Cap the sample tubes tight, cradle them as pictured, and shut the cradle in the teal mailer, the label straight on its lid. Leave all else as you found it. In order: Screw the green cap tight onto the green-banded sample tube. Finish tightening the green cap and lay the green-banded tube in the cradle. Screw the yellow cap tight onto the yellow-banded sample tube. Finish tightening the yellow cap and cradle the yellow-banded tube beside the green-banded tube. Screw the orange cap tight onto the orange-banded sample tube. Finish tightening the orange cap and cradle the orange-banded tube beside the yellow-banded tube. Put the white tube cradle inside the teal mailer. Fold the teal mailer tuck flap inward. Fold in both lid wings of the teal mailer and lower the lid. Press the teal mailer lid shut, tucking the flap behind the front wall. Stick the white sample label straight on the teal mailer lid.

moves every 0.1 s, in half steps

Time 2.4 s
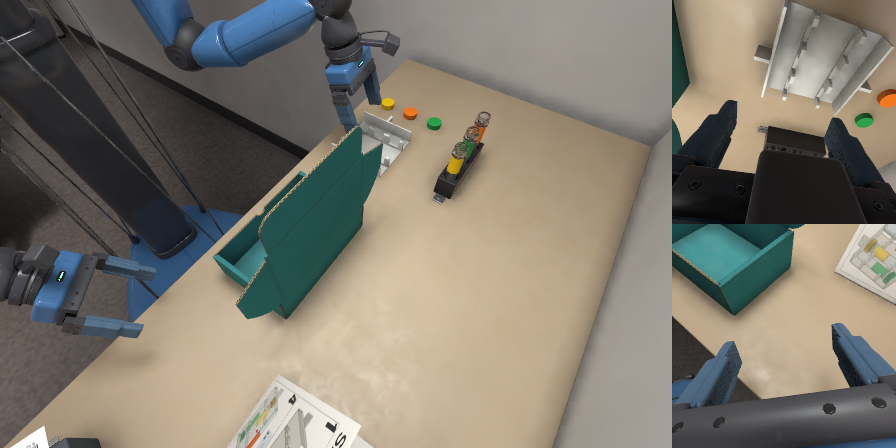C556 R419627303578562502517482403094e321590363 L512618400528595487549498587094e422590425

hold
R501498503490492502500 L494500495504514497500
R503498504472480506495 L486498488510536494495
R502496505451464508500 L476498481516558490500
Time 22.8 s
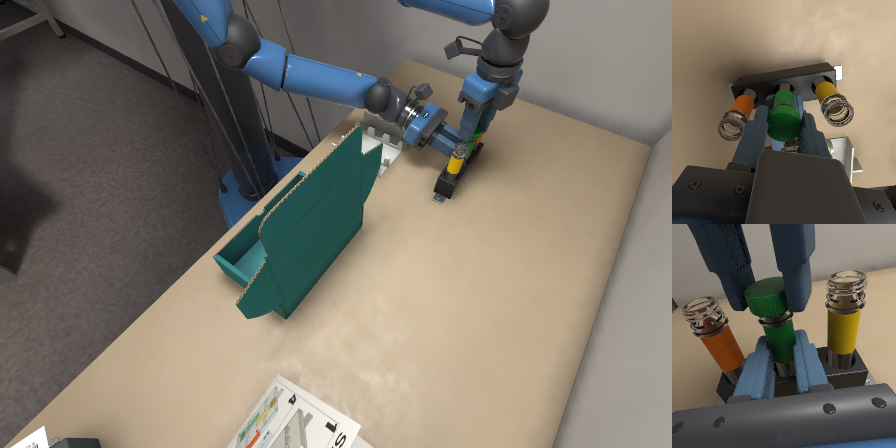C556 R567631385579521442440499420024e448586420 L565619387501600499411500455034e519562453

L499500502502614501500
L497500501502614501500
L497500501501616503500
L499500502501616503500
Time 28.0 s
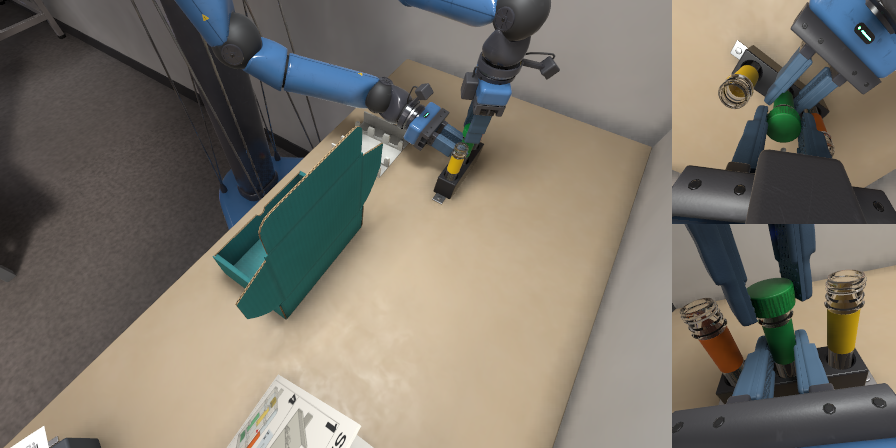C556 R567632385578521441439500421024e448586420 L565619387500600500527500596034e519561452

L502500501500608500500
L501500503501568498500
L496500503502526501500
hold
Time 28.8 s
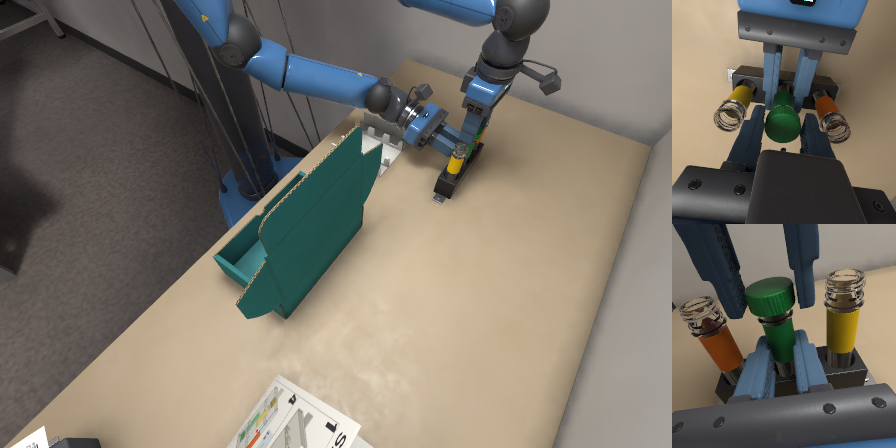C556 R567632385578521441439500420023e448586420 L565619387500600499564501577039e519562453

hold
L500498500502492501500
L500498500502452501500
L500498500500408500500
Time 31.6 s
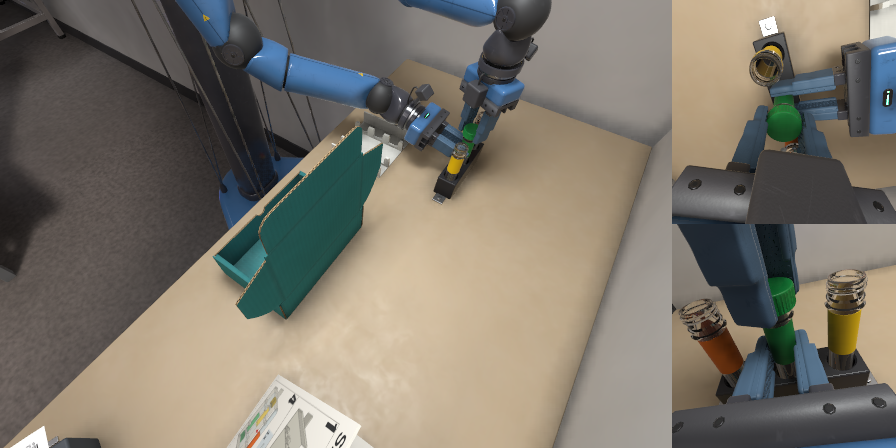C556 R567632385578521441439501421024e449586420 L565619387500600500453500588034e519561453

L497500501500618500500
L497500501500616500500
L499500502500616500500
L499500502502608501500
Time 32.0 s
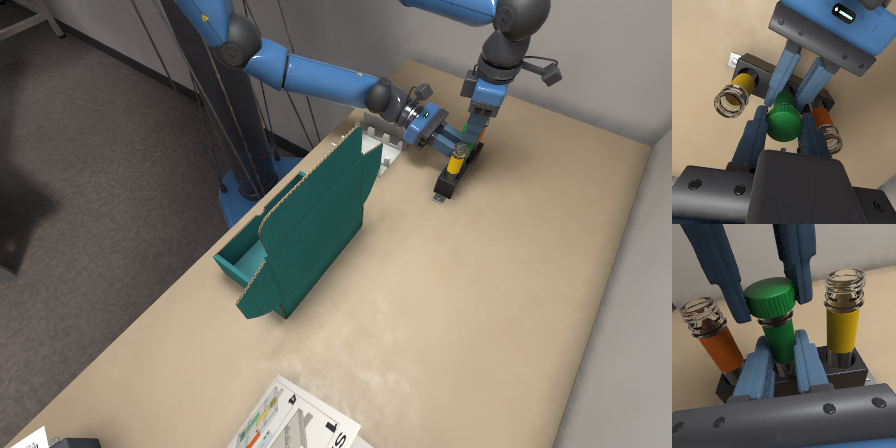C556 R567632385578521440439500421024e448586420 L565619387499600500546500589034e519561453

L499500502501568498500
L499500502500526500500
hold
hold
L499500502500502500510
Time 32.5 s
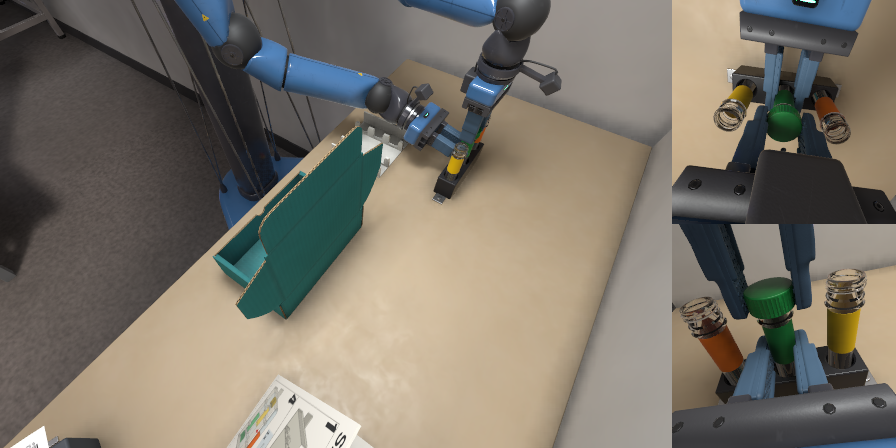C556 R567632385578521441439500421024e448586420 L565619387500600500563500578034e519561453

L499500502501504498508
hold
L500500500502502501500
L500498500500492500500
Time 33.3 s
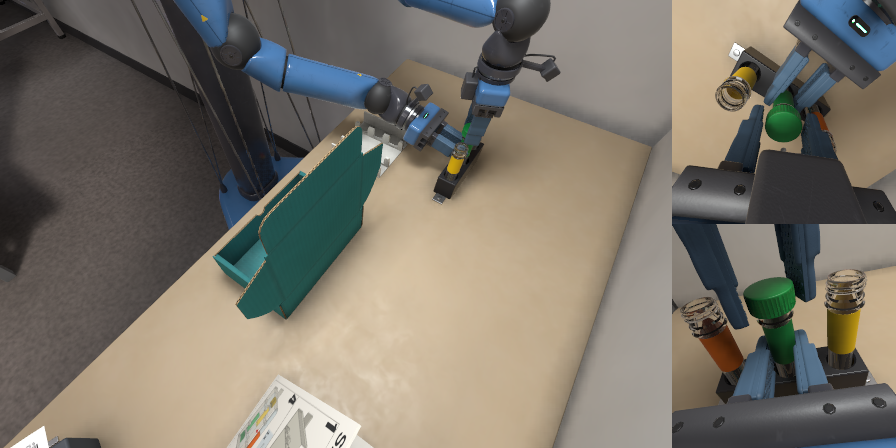C556 R567632385578521442440500420023e448586420 L565619387500600500511500599042e519561452

L500498500500386500500
L500500500500386500500
L498500499500386500500
L498500499500386500500
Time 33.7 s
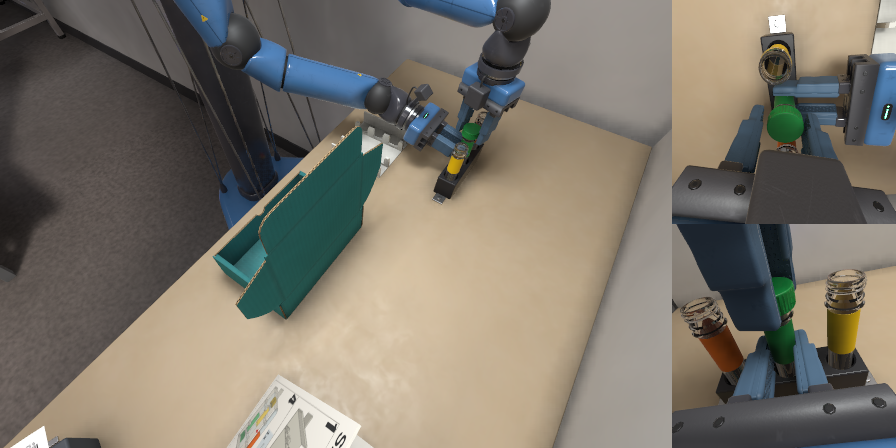C556 R567632385578521441440500420023e448586420 L565619387500600500431500572042e519561453

L500498500500388500500
L499498502500388500500
L499500502500386500500
L500500500500394500482
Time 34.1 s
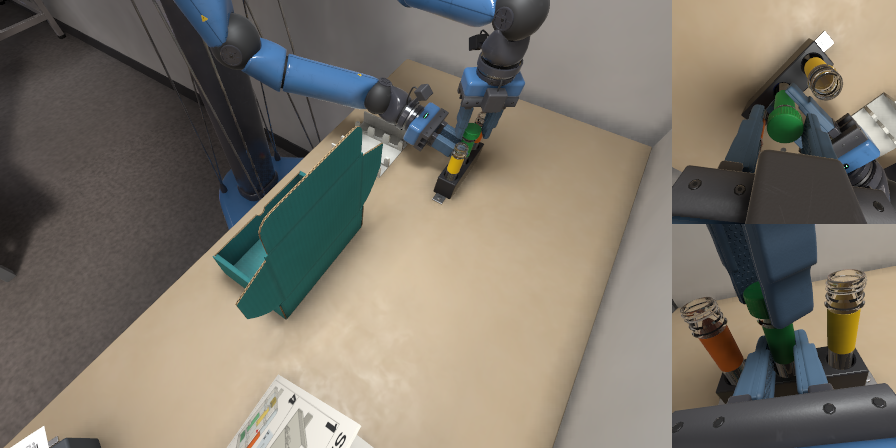C556 R567632385578521441440500420023e448586420 L565619387500600500400500493042e519562453

L500500500500436500500
L498498499500478500500
hold
hold
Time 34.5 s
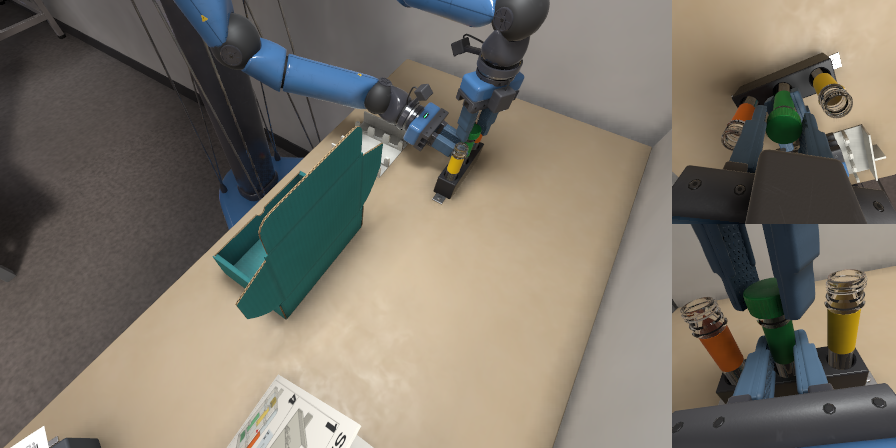C556 R567632385578521442440500420023e448586420 L565619387500600500406500465034e519562453

L502500501
L502500501500508500500
L502500501500550500500
L501500503500594500500
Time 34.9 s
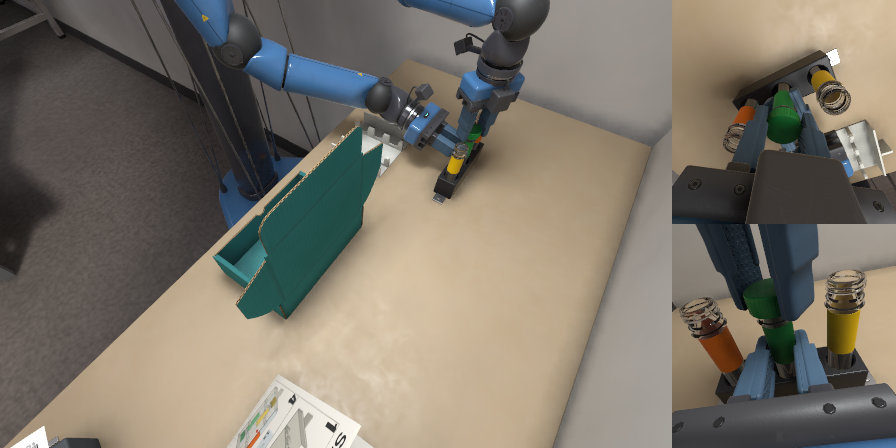C556 R567632385578521441439500420024e448586420 L565619387500600499404500471034e519561453

L501500503500612500500
L499500502500616500500
L499500502500618500500
L502500501500618500500
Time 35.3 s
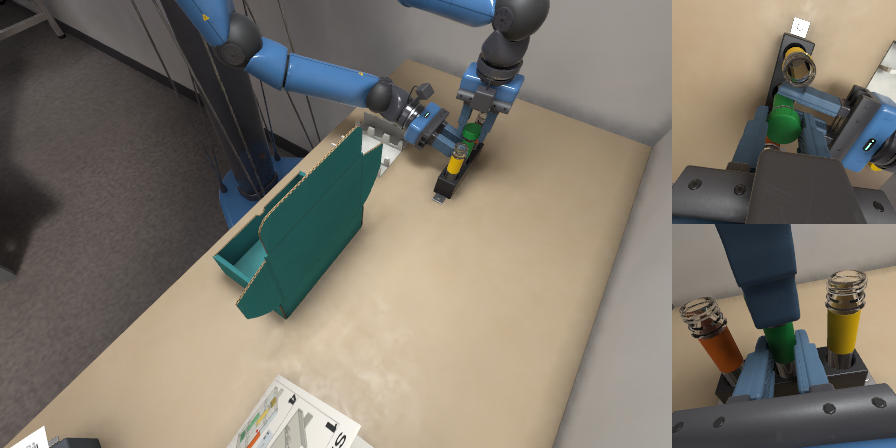C556 R567632385577521440439499421024e448586420 L565619387500600499420500560034e519562453

L499500502502618501500
L502500501500616500500
L501500503500618500500
L502500501498618499500
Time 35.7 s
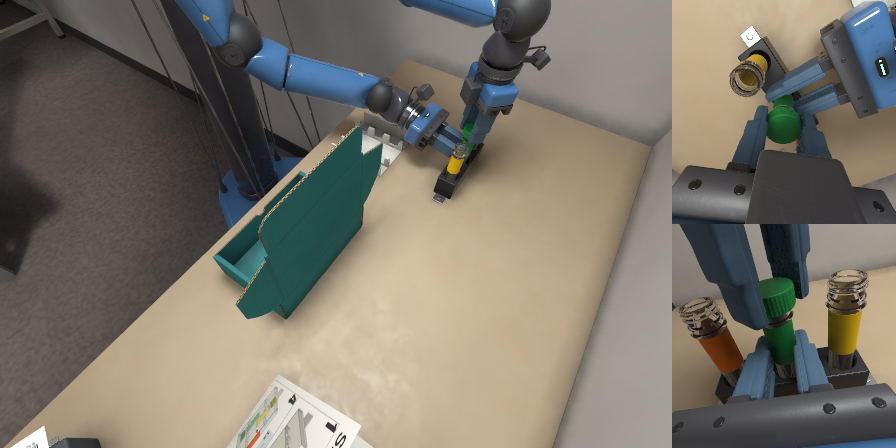C556 R567632385578521441439500421024e449586420 L565619387499600500495500600034e519561452

L502500501498618499500
L500500500500610500500
L499500502500568500500
L500500500500526500500
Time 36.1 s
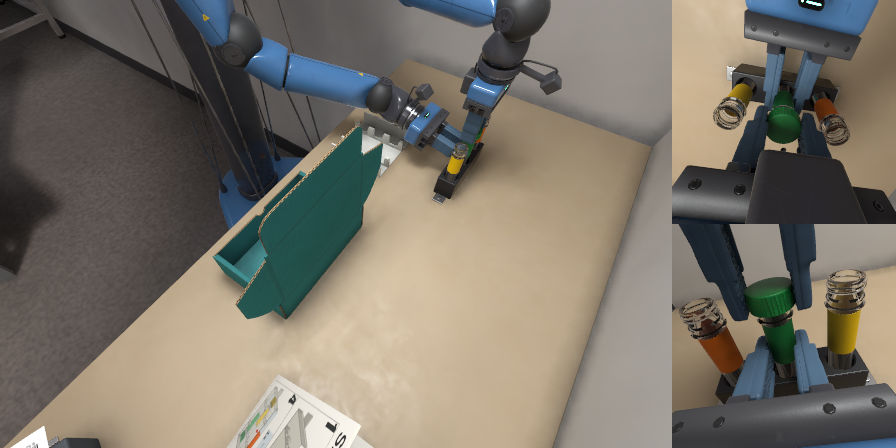C556 R567632385578521440439500421024e448586420 L565619387500600500561500579034e519561452

hold
hold
L499500502500504500510
L499500502500504500508
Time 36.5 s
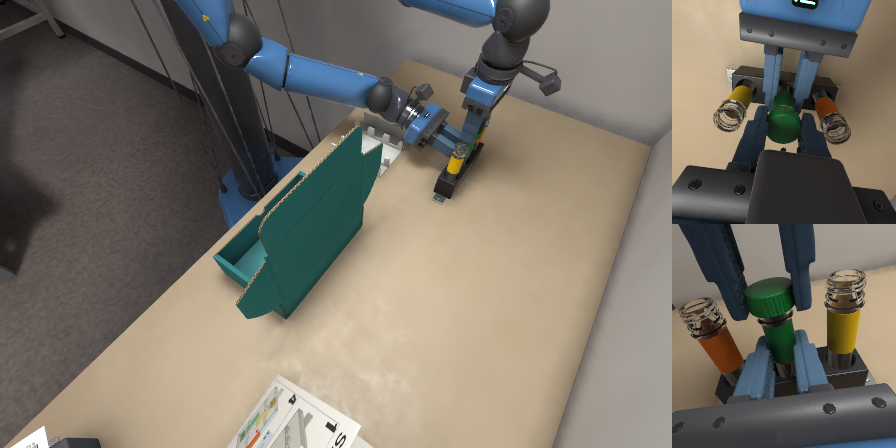C556 R567632385578521440439500421024e448586420 L565619387500600500563500578034e519561452

hold
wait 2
L500498500
hold
hold
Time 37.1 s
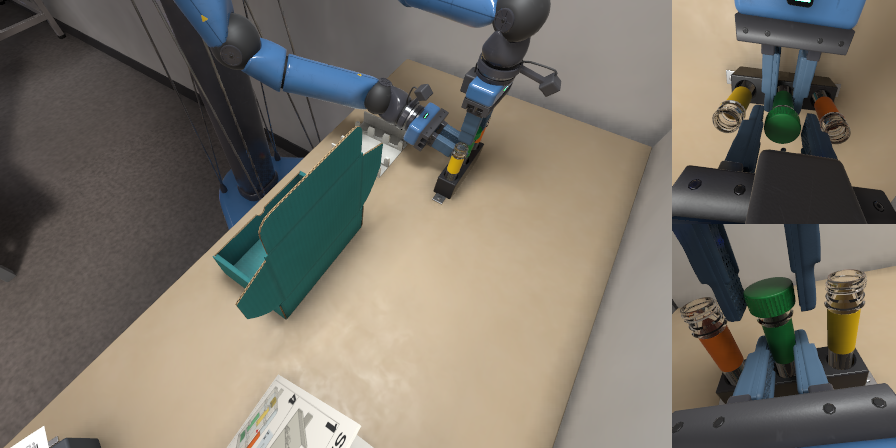C556 R567632385578521441440500420024e448586420 L565620387500600500564500577041e519561452

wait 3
L500496500
L500476500
L497456505498494499500
L491462531493478496500
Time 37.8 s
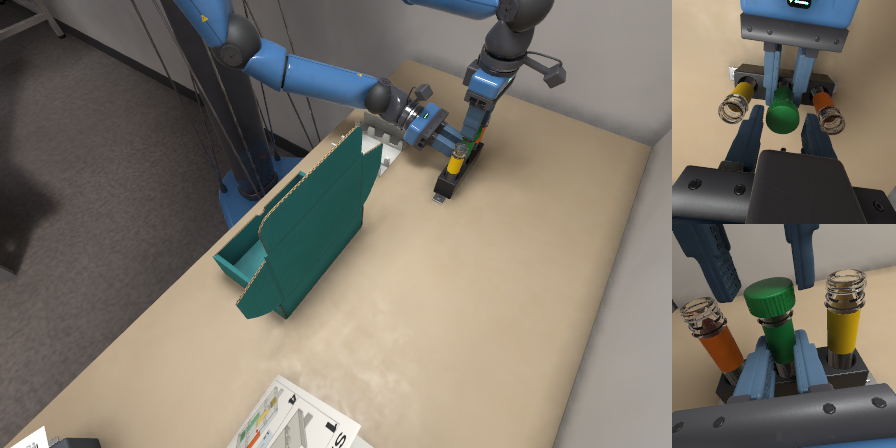C556 R567632385578521441440500420024e448586420 L565614388500600500563500578041e519562453

L484478557488462494500
L478490577483448494500
L473500592481436493500
L463516602482430495500
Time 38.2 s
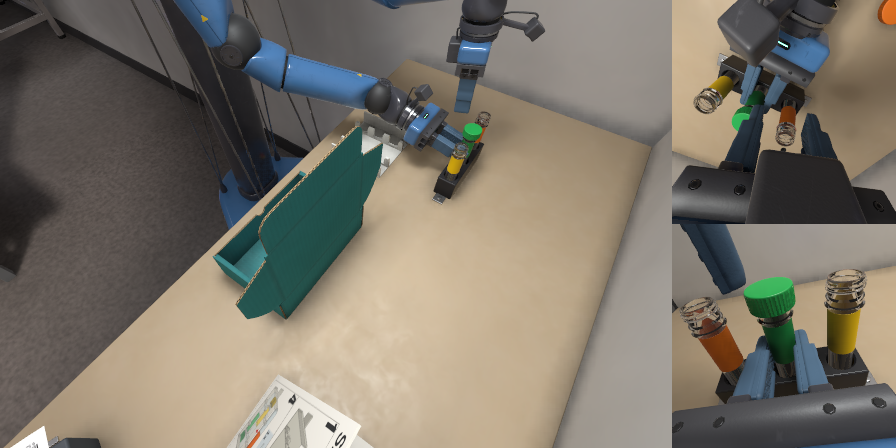C556 R567632385578521442440500420024e448586420 L561611403508599489530509595042e509578470

L452532601488428501500
R499490502 L446544596496430507500
R499468502 L442554591501432512500
R496444503 L438558590503434513500
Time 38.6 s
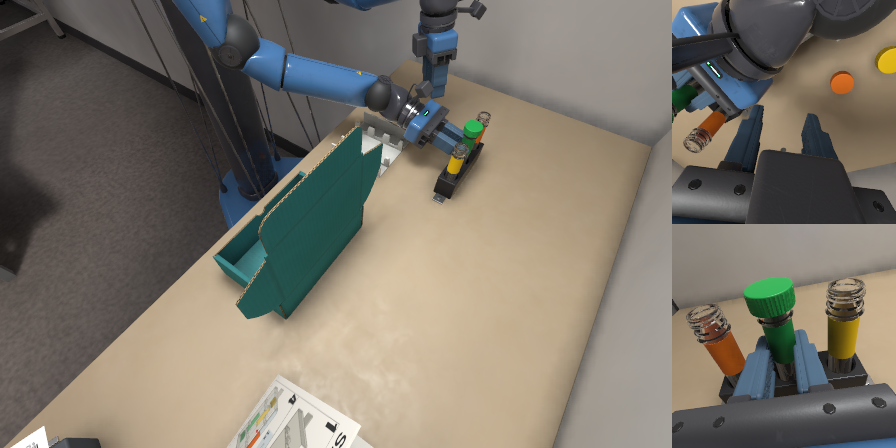C556 R567629385579519441440499420024e446587420 L550619424511599488477515596041e495588489

R492422507 L434564592503436513500
R470424518504502500500 L440558586503438513507
R435458543511508501500 L443558579506440514500
R412494553527518500500 L453556566509446514512
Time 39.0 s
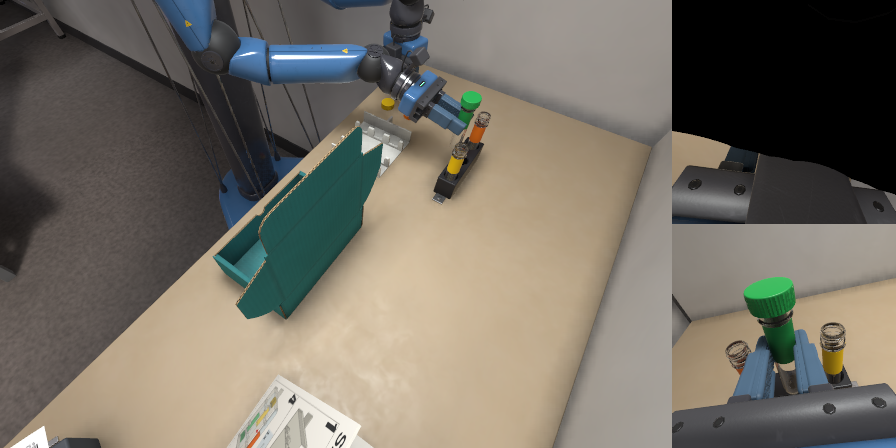C556 R559615390577524441438503421024e435590421 L536633443505600494433508574047e482592506

R408518543555534502500 L465546545510460512500
R411532533577546504500 L480530526507476508500
R413538534583550505500 L493512510504490505500
R415538535585552506500 L498504504502498501500
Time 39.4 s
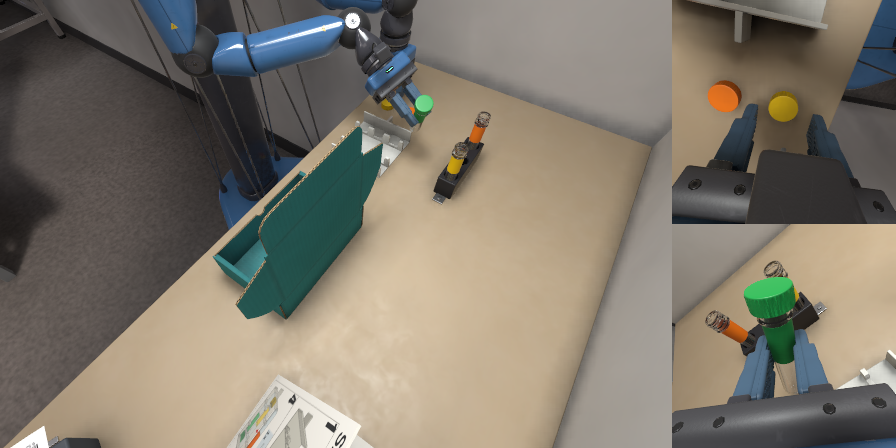C556 R539620399558556441419535454024e426591421 L531640450500600500419500559054e479592509

R414536536587552507500 L500500500
R415532539587552507500
R415530542585552506500
R420534542582552511500
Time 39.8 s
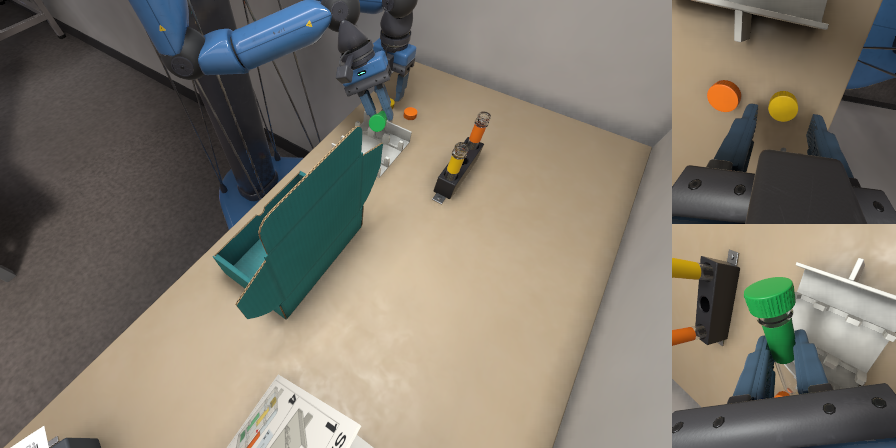C556 R523626407539586467410544507024e420592420 L531640450500600500419500559054e478592509

R432542539578550523500
R449544534570544530500
R467540524551532528500
R483530511531518523500
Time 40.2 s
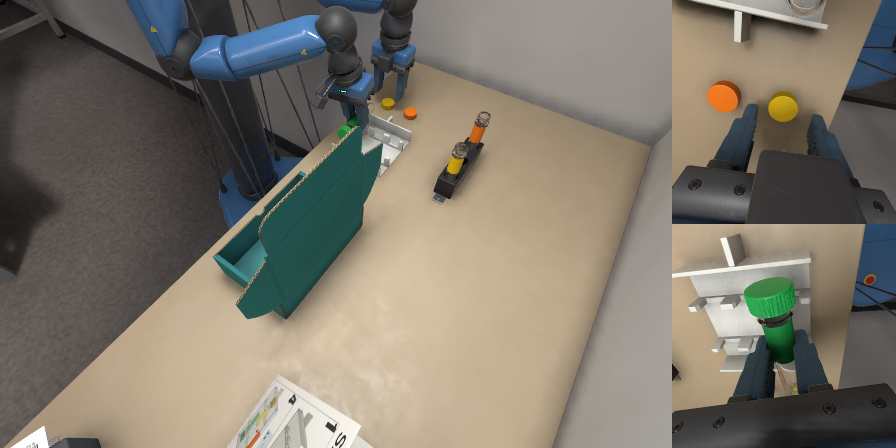C556 R509636416517598511418508556024e420592420 L531640450500600500419500559054e478592509

R493514505513508514500
hold
hold
hold
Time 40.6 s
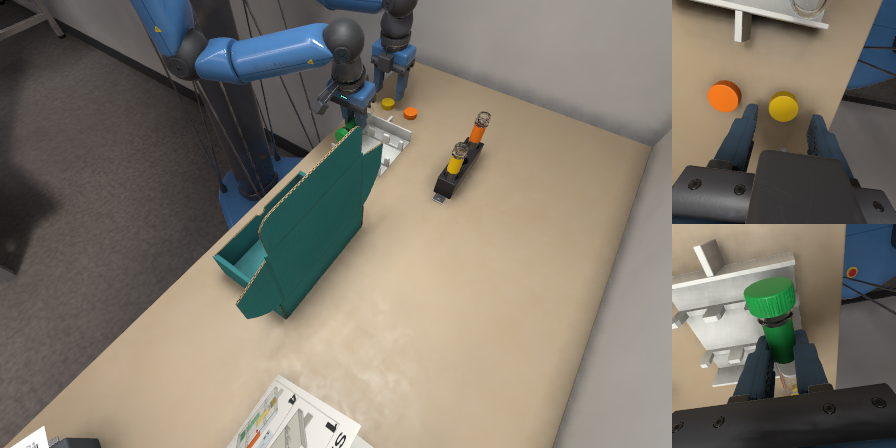C556 R508638417512598517419500559024e422591419 L531640450500600500419500559054e478592509

R499504497500502500500 L500502500
R501506494 L500506500
R500508496 L500508500
R499508497 L500510500
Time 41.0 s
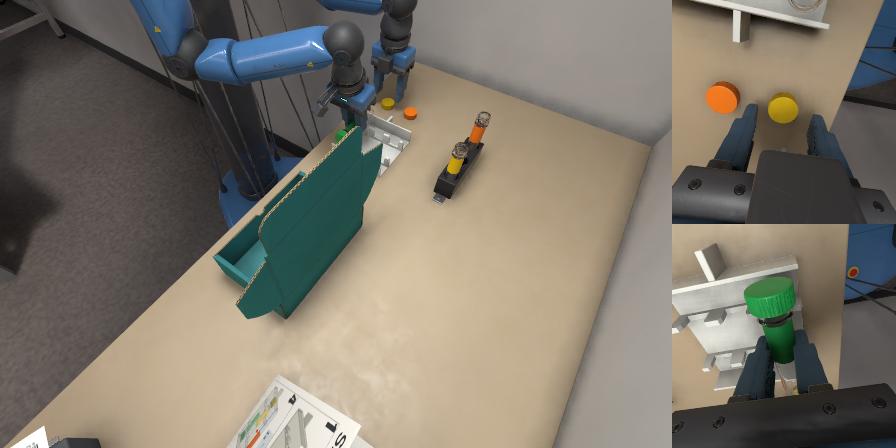C556 R508639416512598517420500560024e422591419 L531642450500600500419500559054e478592509

R498510499 L500510500
R500508500 L499510502
R500508500 L499510502
R500510500 L502512501
